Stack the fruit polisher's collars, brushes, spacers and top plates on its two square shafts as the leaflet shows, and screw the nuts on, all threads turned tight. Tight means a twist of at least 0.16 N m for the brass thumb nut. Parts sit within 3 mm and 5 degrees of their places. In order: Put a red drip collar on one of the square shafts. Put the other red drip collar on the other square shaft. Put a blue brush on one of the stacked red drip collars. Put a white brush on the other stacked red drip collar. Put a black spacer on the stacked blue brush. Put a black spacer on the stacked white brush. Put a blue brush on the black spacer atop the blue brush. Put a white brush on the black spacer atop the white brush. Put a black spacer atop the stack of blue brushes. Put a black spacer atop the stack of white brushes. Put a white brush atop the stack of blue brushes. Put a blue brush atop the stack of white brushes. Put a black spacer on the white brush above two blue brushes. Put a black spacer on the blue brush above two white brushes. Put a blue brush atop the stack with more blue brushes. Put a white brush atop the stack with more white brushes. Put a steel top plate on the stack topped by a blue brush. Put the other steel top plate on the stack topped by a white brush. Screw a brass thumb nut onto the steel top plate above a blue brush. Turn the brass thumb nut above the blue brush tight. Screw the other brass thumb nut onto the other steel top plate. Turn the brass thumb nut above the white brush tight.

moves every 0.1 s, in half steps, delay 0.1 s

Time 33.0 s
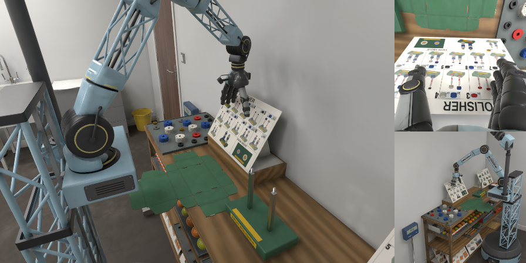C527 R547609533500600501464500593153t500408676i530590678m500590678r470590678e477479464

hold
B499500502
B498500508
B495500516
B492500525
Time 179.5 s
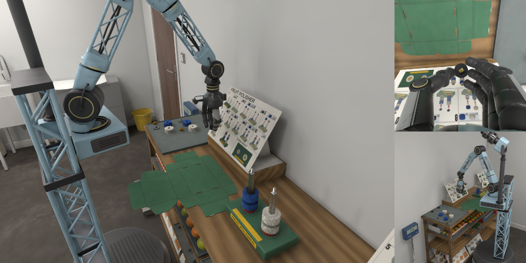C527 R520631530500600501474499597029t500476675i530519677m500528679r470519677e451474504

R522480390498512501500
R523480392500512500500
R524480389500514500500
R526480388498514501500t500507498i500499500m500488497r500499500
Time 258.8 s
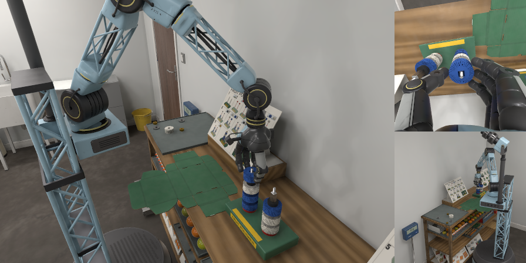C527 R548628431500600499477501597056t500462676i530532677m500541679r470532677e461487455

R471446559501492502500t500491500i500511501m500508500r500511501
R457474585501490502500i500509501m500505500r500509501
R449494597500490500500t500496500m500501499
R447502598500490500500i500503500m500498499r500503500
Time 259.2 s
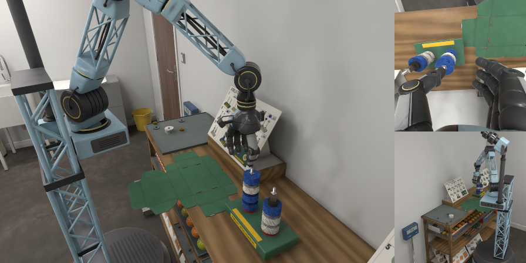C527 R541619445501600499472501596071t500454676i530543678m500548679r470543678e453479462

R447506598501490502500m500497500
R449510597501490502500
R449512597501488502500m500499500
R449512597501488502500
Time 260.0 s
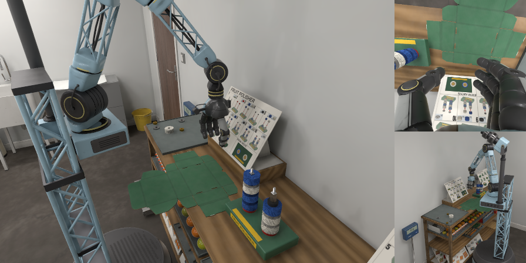C527 R519624487500600499457501590069t500453676i530545678m500545678r470545678e442469479

R449518597502490499500
R447520596503490501500
R449520595501488502500
R450520596501488502500
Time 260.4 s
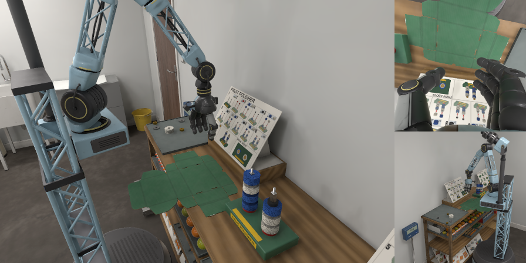C527 R506628510500600499449501586069t500453676i530545678m500545678r470545678e439467489

R449520597501490502500
R447520596501490502500
R450522596502488499500
R450522596502488499500
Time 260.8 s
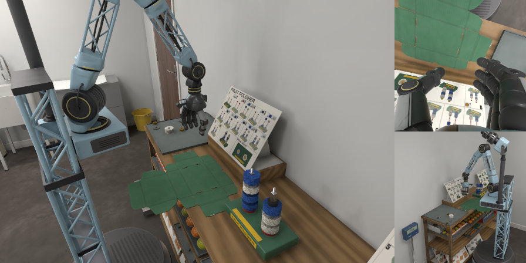C527 R497632528500600499443501582069t500453676i530545678m500545678r470545678e439467495

R450522596501490502500
R449524595501490502500
R449526595502488499500
R447524596502488499500
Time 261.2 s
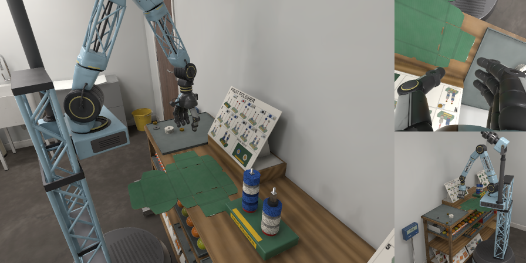C527 R486637548500600499437501577069t500453676i530545678m500545678r470545678e441469506

R447524596501490502500
R452526595501490502500
R452528595503488501500
R450528596502488499500
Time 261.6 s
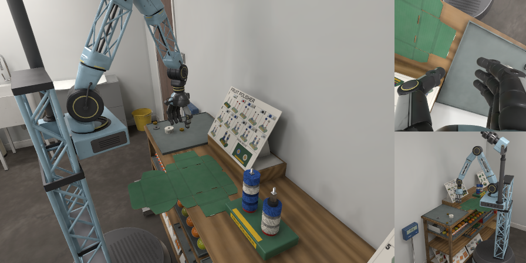C527 R474643571500600499430500571069t500453676i530545678m500545678r470545678e443474523

R449530595500490500500
R451530594500490500500
R451532591503488501500
R451534591503488501500
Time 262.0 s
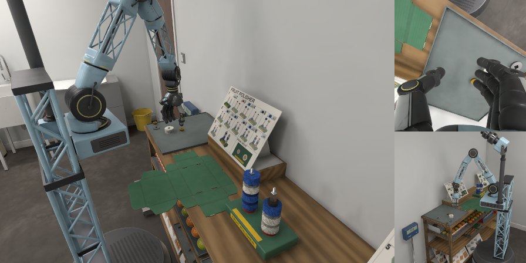C527 R463650591500600499424501565069t500453676i530545678m500545678r470545678e444480538

R451538591502490499500
R453542590502490499500
R458544579502490499500
R466544562501492502500
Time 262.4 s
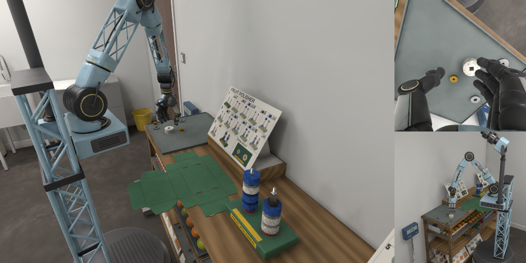C527 R454658608500600499420501560069t500453676i530545678m500545678r470545678e443486551

R478538540501494502500
R489528519
R497512507
R500504500502500499500
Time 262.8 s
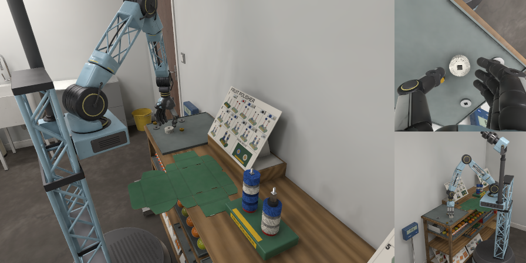C527 R450665616500600499418500557069t500453676i530545678m500545678r470545678e443494562

hold
hold
R502510499
R502522499
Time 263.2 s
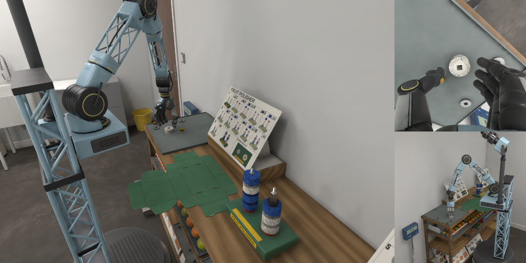C527 R450666616500600500418500557069t500453676i530545678m500545678r470545678e443494562

R502534499500502500500
R501536497
R501530497
R502516499
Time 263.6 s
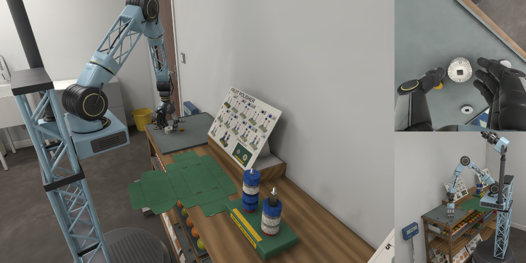C527 R450673615500600500419500558069t500453676i530545678m500545678r470545678e444499567

R500506500
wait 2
R500500500t500504500i500496500m500497500r500496500
Rt500507500i500493500m500493500r500493500
Rt500510500i500490500m500490500r500490500
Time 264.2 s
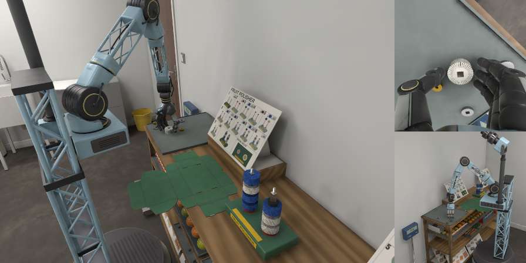C527 R450674615500600500419500558069t500453676i530545678m500545678r470545678e444500567

Rt500502500i500499500m500499500r500499500
Rt500505499i500497499m500498499r500497499
Rt500508498i500496499m500496499r500496499
Rt500511498i500494499m500494499r500494499
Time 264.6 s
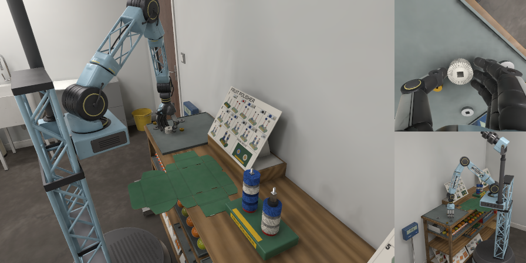C527 R450674615500600500419500558057t500459676i530538678m500539678r470539678e444500567

hold
R500492500i500496500m500492499r500496500
R501480497t500507499m500490499r500497500
R510466479500502500500t500507499i500497500m500489499r500497500
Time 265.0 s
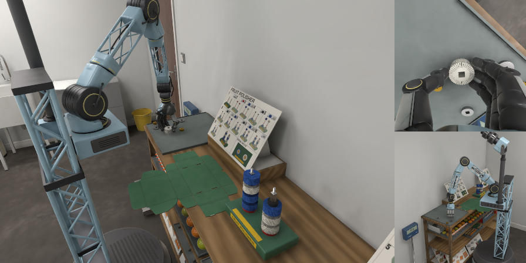C527 R450673615500600500419500558053t500464675i530533677m500540678r470533677e444499567

R525460450500504500500m500488499
R539458425500506500500t500508499i500498500m500488498r500498500
R547460410500508500500
R547462408500510500500
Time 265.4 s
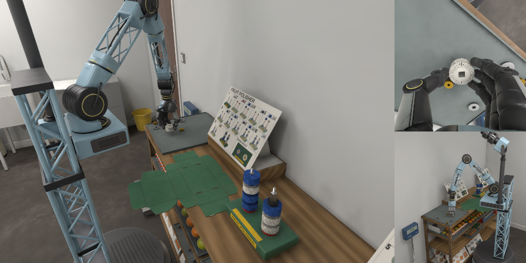C527 R455666606500600500420500560052t500464675i530530677m500539679r470530677e445492557

R549466406498510501500m500490498
R549468406498508501500t500506499i500501500
R549468406498508501500t500505499m500491499r500501500
R546468406500508500500t500504499e506468425
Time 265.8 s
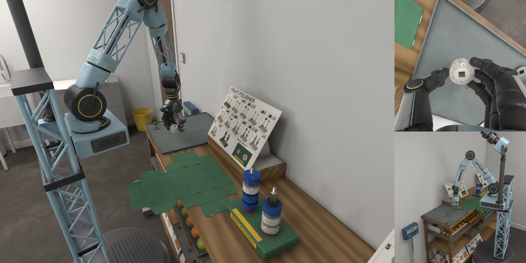C527 R465658587500600500424500565052t500465676i530529677m500540679r470529677e449484541

R548468405500510500500i500501500r500502500e503470424
R549468406498510501500t500503499e502474422
R549470406498508501500t500504499m500490498e501478423
R549470406500508500500t500506499m500489498r500499500
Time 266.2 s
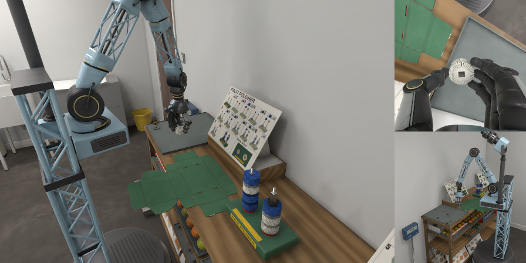C527 R476651566500600500429500570053t500464676i530530677m500539679r470531677e450478524

R548470405500508500500t500509498i500499500m500489498r500498500
R548470405498508501500i500498500m500489498
R549470406498508501500
R550470408498510501500i500499500m500490498
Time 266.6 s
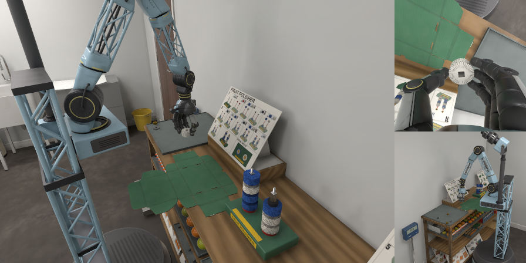C527 R488644544500600500433500574052t500464676i530529677m500539679r470529677e448473503

R551472405499510498500t500507499
R551472405499508498500t500506499i500501500m500491498r500501500
R548472405500508500500t500505499
R549472406498508501500i500502500
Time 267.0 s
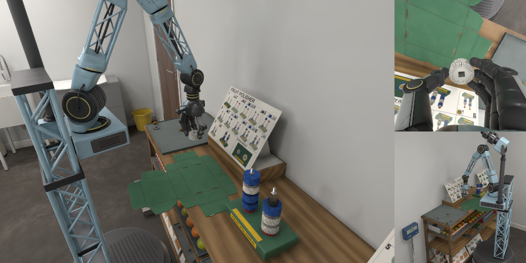C527 R497639526500600500438500578052t500464676i530529677m500539679r470529677e446471493

R549472406498510501500t500504499r500501500
R549474406499510498500t500505499m500490498
R550474404499508498500t500506499i500499500m500489498
R548474405498508501500t500508498r500499500
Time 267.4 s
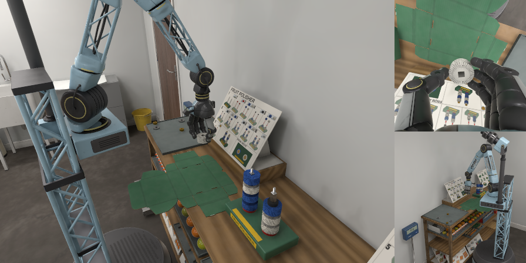C527 R509632504500600500444500583052t500464676i530531677m500539678r470530677e444470480

R551474405498508501500t500509498i500498500m500488498r500498500
R551474405499508498500
R550474404499510498500r500499500
R548474405500510500500t500507499m500490498
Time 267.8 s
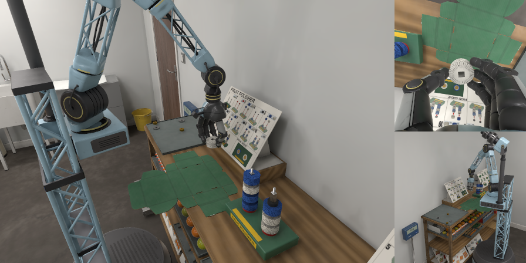C527 R518627486500600500448500585052t500464676i530529677m500539678r470529677e444471474

R549476406500508500500t500506499i500501500r500501500
R551476405499508498500m500491498
R551476405497508499500t500505499r500502500
R550476404497508499500i500501500
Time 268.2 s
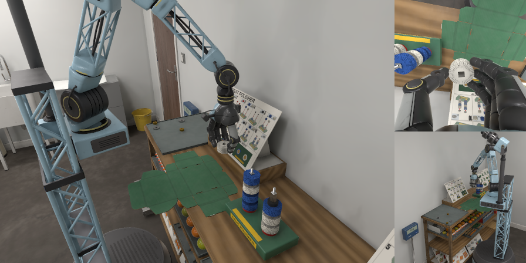C527 R529622465500600501453499588052t500464676i530529677m500539678r470529677e445473466

R550478404500508500500m500490498
R550478404500510500500t500506499m500489498r500499500
R550480404499510498500t500507499i500499500
R551482405499508498500t500508499
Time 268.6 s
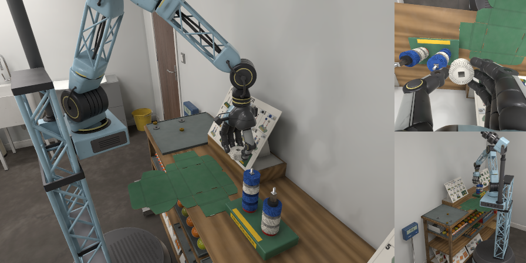C527 R540617445499600501459499591052t500464676i530530677m500539678r470530677e449478458

R550484404499508498500
R550486404499508498500t500507499m500490499
R550488404497508499500t500506499i500501500m500491499r500501500
R549494409497508499500t500504499
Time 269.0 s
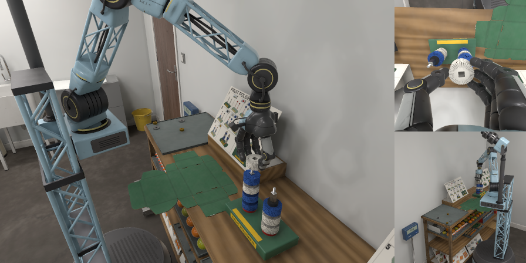C527 R551613424500600501465499594052t500464676i530529677m500539678r470529677e455484449

R544504417499508498500t500503499i500502500m500491498r500502500
R531514437499506498500m500492498
R517518463m500491498
R509516487t500507498i500499500m500490498r500499500
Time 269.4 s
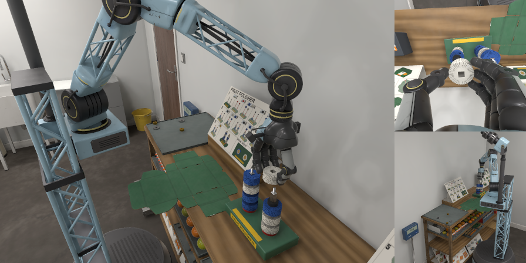C527 R560614407500600500470500595053t500463676i530531677m500539678r470531677e462494441

Rt500510498i500498500m500489498r500498500
Rr500497500
Ri500498500
Rt500508498i500499500m500490498r500499500
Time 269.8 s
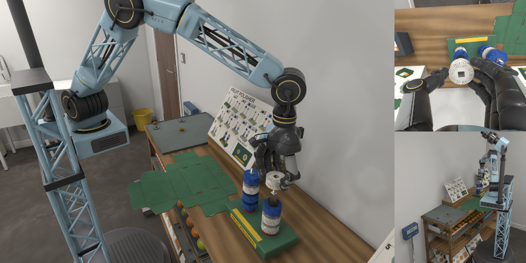C527 R561616405500600500470500595052t500464676i530529677m500539678r470529677e463495440

R500504500t500506499i500501500r500501500
R499514498501500502500t500505499m500491499r500502500
R497524499t500504499i500502500
R499530498
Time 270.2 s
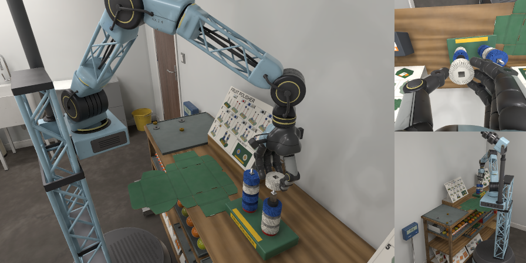C527 R561618405500600500470500595052t500464676i530530677m500539678r470530677e464497439

R497528499m500490498
R498522501t500506499m500489498
R500520500t500508499i500499500r500499500
R500518500t500509498m500489498
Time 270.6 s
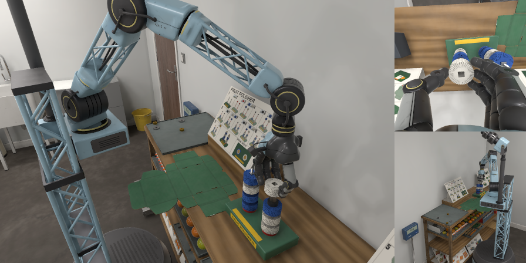C527 R560623405499600500470500595052t500463676i530531677m500539678r470530677e465498439

R500524500
R500534500t500507498m500490498
R500536500
R500526500t500505499m500491498r500501500
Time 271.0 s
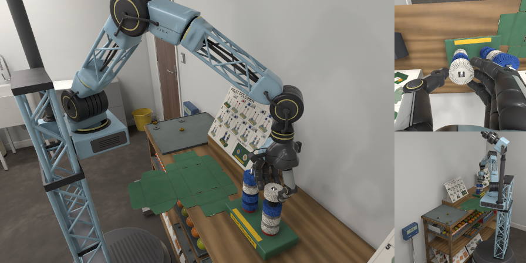C527 R561629405499600500470500595052t500464676i530530677m500539678r470529677e467501438

R498512501i500501500
R498504501m500490498
Rm500489498
hold
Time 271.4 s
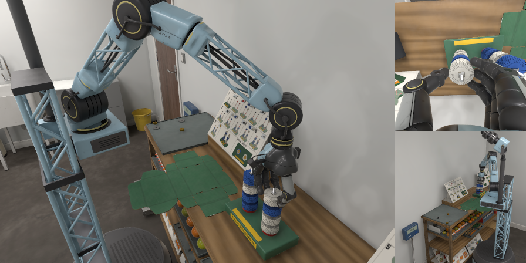C527 R561632405499600500470500595052t500464676i530530677m500539678r470530677e468502437

Rt500507499i500499500r500499500
Rt500504499m500494499
Rt500500499i500499500m500500501r500501500
Rt500499500i500501500m500501500
Rt500499500i500502500r500502500
R498494501t500499500i500503500m500501499r500502500
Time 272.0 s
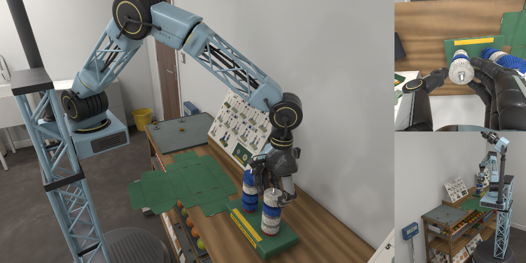C527 R561632405500600500470500595055t500463676i530530677m500540679r470530677e468502437

R500484500t500499500i500503500r500502500
R500468500t500494500i500506500m500505500r500505500
R500450500t500492500i500510500m500507500r500510500
R500440500i500509501r500510501
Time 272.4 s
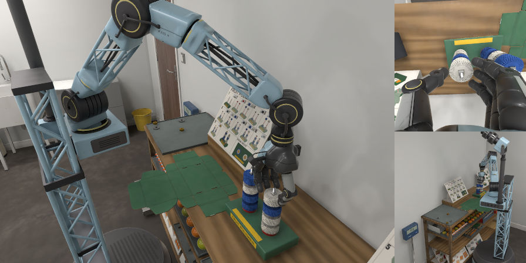C527 R561629405500600500470500595058t500461676i530534677m500542678r470533677e467501437

R500440500t500496500m500502500
R500454500i500503500m500499500
R500468500i500502500m500498500
R498484501m500497500
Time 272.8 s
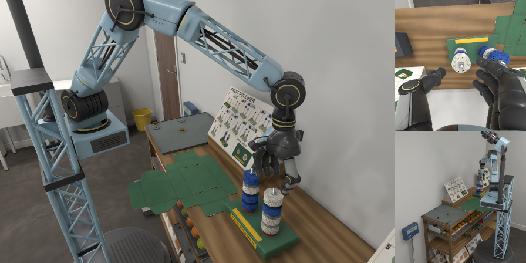C527 R561617405500600500470500595069t500455676i530542678m500547678r470543678e463496439

Rm500497500
hold
R500500500
hold
Rt500497501i500505501m500502501r500505501
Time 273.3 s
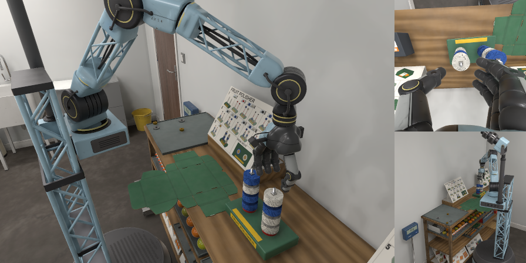C527 R560615405500600500470500595066t500455676i530543678m500544678r470543678e463495440

Rt500486504i500519502m500513503r500520501
Rt500469504i500554495m500530503r500554495
Rt500458500i500563486m500538500r500560489
Rt500469498i500550484m500533497r500557479
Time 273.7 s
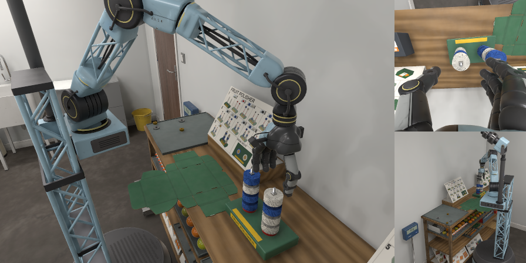C527 R560615405500600500470500595107t500435680i530579679m500565682r470579679e463495440

Ri500527486m500519496r500529485
Rt500490496i500513491r500515489
Rt500494498i500510492r500506494
hold
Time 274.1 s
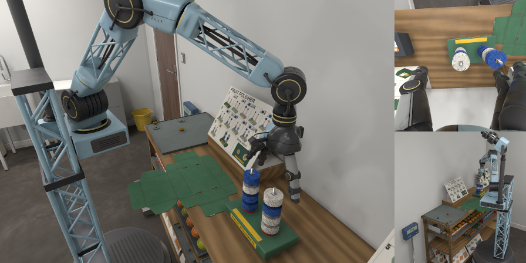C527 R560615405500600500470500595153t500410677i530618662m500590678r470620661e463495440

R497494507502502499500t500502499m500497500r500505496
R492486517502504499500t500507500m500493500
R482482538500508500500t500510499m500491500
R470486567500512500500t500510499m500490500
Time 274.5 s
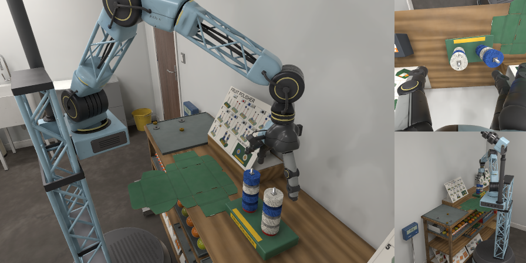C527 R559613408500600501473499596146t500414677i530625657m500583678r470622659e461492442

R461496587500516500500t500509499m500490499
R455502596500518500500t500508500m500490500
R455506600501518502500t500507500m500490500
R456508602501518502500t500507500m500489500
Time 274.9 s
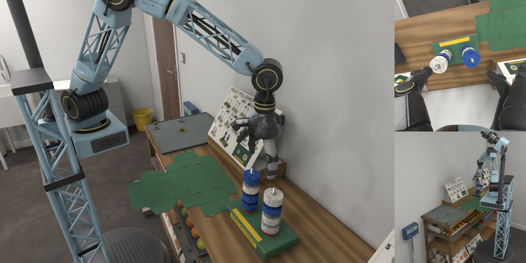C527 R551613425501600500484500599125t500424676i530625657m500572678r470623659e456485450

R457512604501518502500t500507500m500489500
R456512602501518502500t500507500m500489500
R456514602501518502500t500507500m500489500
R456514602500518500500t500508500m500488500
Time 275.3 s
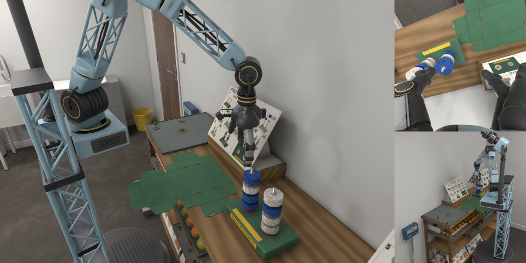C527 R542616447500600501498499600104t500431676i530625657m500559678r470623659e451478462

R458514601500518500500t500509500m500488498
R459516603501518502500t500509500m500488493
R459518603501518502500t500509500m500489488
R459518603501518502500t500509500m500490485
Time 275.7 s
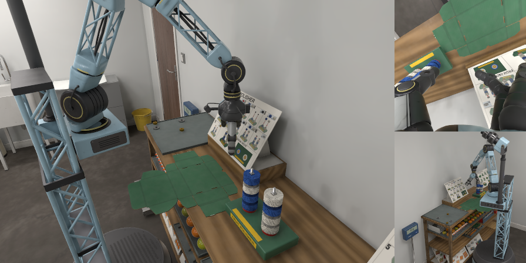C527 R532619469500600500512500599079t500440676i530625657m500543674r470623659e447473472

R459516603500518500500t500509500m500496493
R459516603500518500500t500509497m500497494
R461518601501518502500t500510492m500499497
R459520603501518502500t500511487
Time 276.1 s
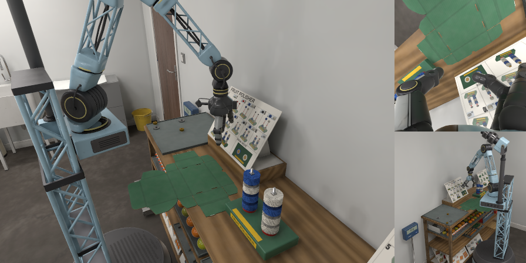C527 R524623491500600500525500597061t500451675i530625657m500535662r470623659e445470483

R461520601500518500500t500510484
R461518601500518500500t500507496i500499501m500497499r500501499
R462518603502518499500t500498501i500500499m500501500r500502498
R463520602503518501500t500499499m500501500
